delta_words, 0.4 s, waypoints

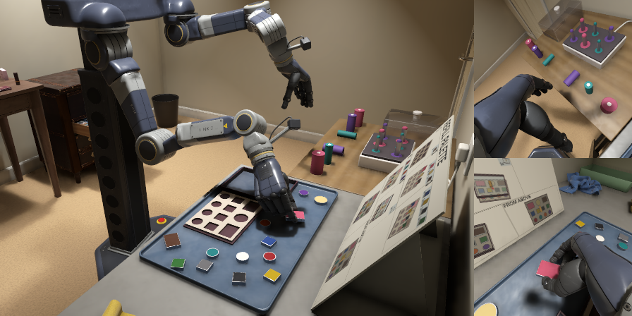R 136 497 717, 50 86 -7, -12 -1 -99, 17, tips 15 24 125, 15 67 126, 6 43 71, -10 40 63, -21 39 57. L 187 347 1075, -1 97 -23, -75 -16 -64, 96, tips 15 12 123, 21 -106 124, 4 -106 125, -13 -107 122, -28 -104 102. Base. Camera 529, 0 44 90, 100 -1 0

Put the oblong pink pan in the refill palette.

R left 24 up 13 away 12 ccw 16 close 15t500504499i500496499m500500499r500501499l501500500 L right 0 tipaway 0 B500500500
